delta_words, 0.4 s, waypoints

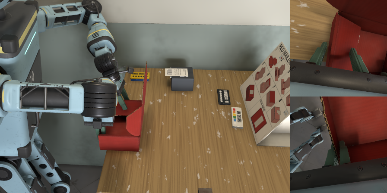R -186 875 967, 0 100 -1, 100 0 -7, 7. L -96 846 1149, 39 91 -16, -12 -13 -98, 56. Base. Camera 917, -1 58 82, 100 1 0

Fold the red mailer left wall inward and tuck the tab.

R right 0 open 1 L left 3 down 16 near 2 tipaway 7 ccw 3 tipright 5 close 2 B500500500
